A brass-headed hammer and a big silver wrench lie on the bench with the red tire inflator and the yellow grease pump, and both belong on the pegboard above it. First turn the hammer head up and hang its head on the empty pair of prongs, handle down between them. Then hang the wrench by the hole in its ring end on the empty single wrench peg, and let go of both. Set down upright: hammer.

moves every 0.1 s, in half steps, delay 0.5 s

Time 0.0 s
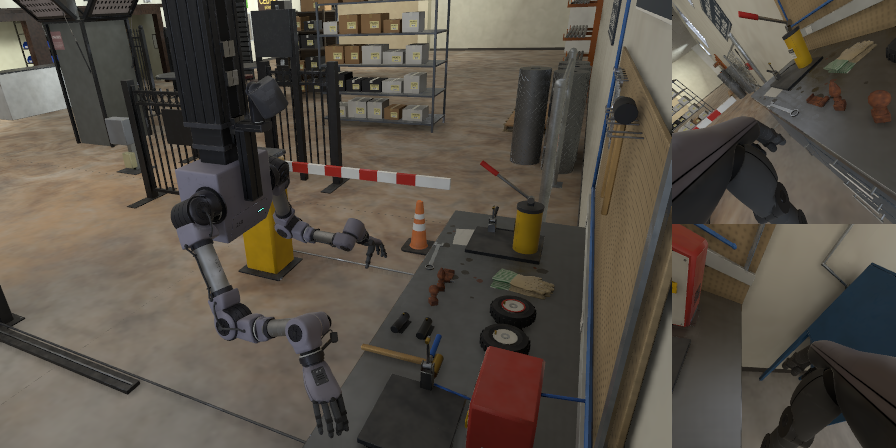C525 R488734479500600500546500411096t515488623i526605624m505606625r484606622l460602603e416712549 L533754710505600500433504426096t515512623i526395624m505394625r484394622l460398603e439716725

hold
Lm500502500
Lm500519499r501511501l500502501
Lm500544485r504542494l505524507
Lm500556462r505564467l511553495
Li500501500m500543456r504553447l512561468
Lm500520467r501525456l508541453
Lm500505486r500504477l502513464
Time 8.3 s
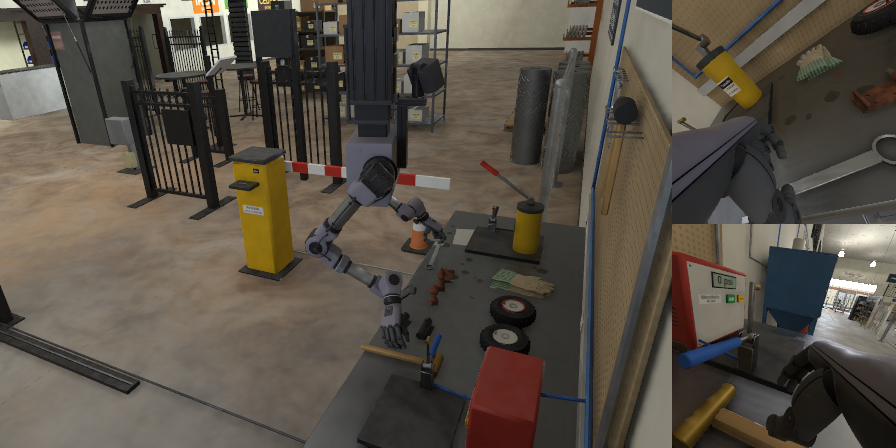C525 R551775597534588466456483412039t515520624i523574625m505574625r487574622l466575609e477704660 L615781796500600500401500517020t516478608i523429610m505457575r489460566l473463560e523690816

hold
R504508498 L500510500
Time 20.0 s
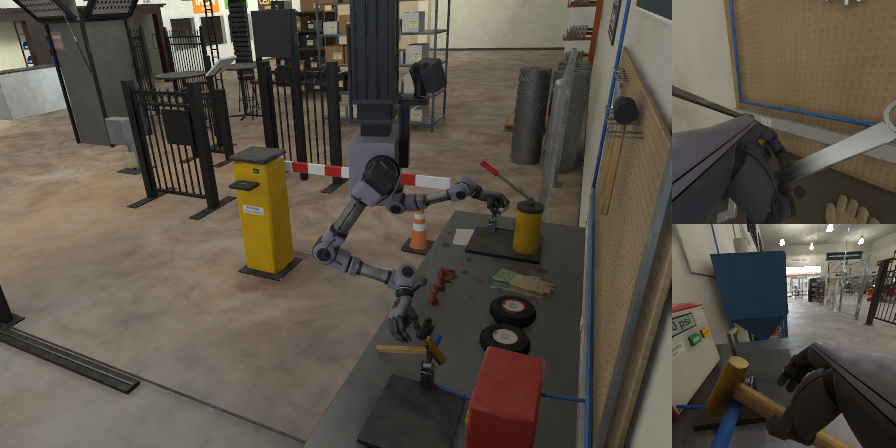C525 R556760586537577448425491434038t515520625i523573625m505574625r487574622l466574609e483709654 L683725755538576448409520463005t514470609i522442611m505455563r488457555l472460550e565719787

R514528468502504500500
R514528472
R514522478502502500500
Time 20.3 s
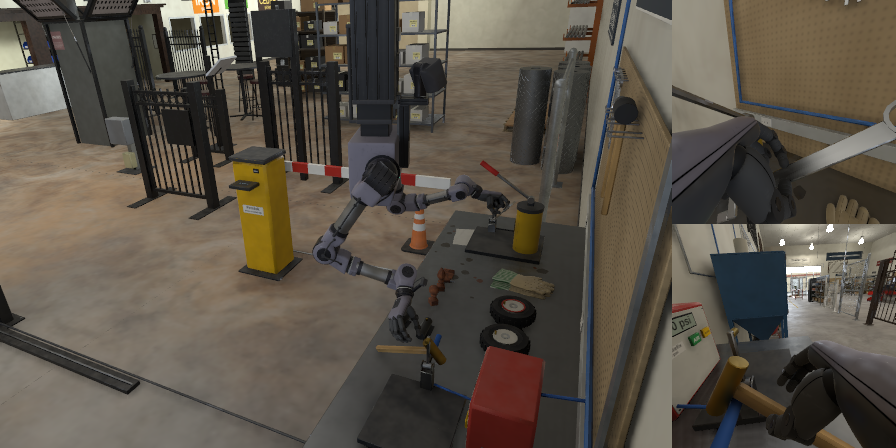C525 R556760586537577448425491434038t515520625i523573625m505574625r487574622l466574609e483709654 L683725755538576448409520463005t514470609i522442611m505455563r488457555l472460550e565719787

R510516486
R506510490
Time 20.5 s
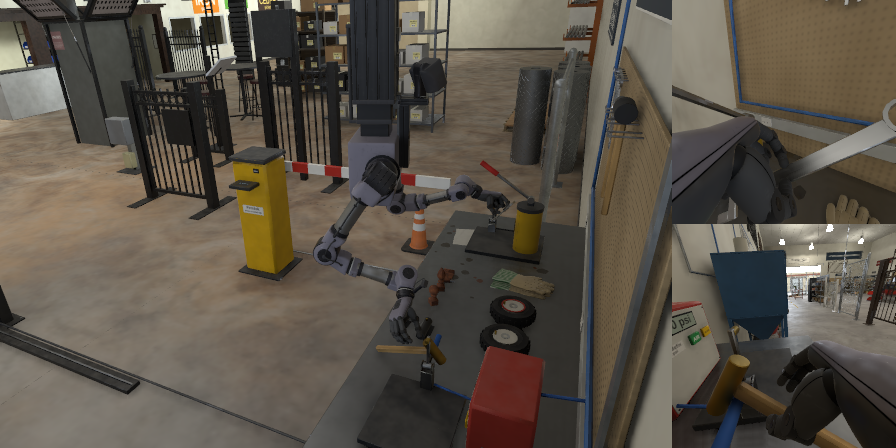C525 R557761584537577448425492435038t515520625i523573625m505574625r487574622l466574609e484710652 L683725756538576448409520463006t515470609i522443610m505455563r488457555l472460550e565719787

hold
hold
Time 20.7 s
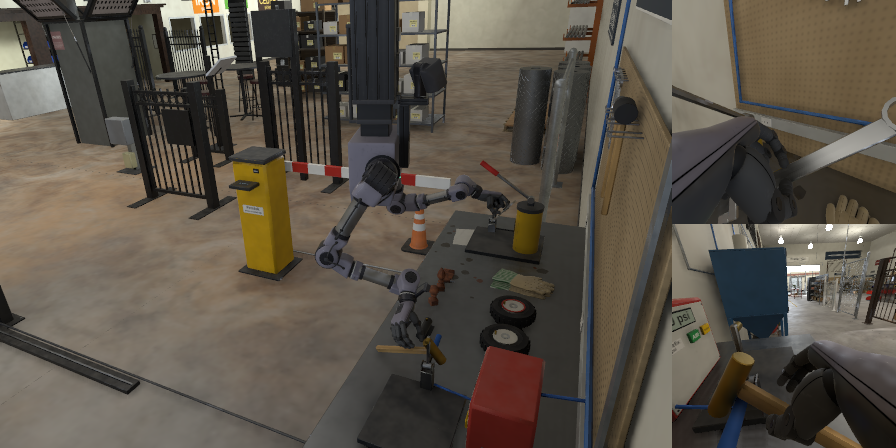C525 R558764581536577448424492435038t515520625i523573625m505574625r487574622l466574609e486711648 L683725755538576448409520463006t515470609i522443610m505455563r488457555l472460550e565719787

Rt500502500i500498500m500498500r500498500l500498500
Rt500505500i500495500m500495500r500495500l501495500
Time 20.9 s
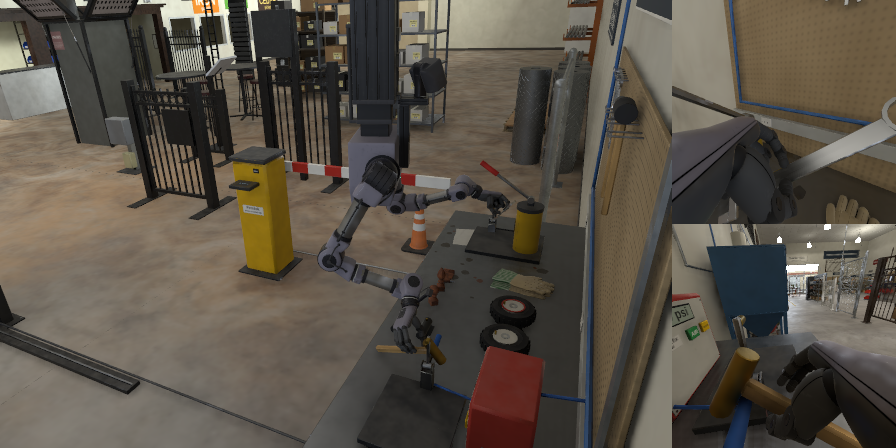C525 R560766578536577448424493436038t515520625i523573625m505574625r487574622l466574609e488713645 L683725755538576448409520463006t515470609i522443610m505455563r488457555l472460550e565719787

Rt500505500m500495500
Rt500505500i500495500m500495500r500495500l501495500
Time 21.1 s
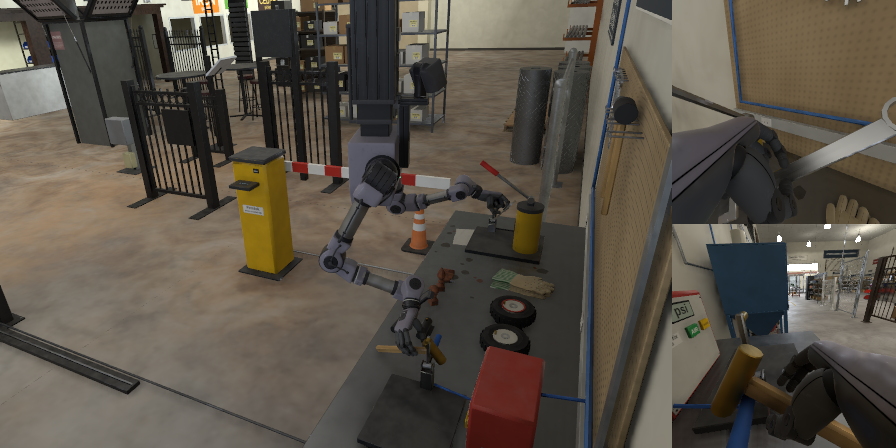C525 R560768577536578448424493436038t515520625i523573625m505574625r487574622l466574609e489713644 L683725755538576448409520463006t515470609i522443610m505455563r488457555l472460550e565719787

Rt500505500i500495500m500495500r500495500l501495500
Rt500504500i500495500m500495500r500495500l501495500
Rt500505500i500495500m500495500r500495500l501495500
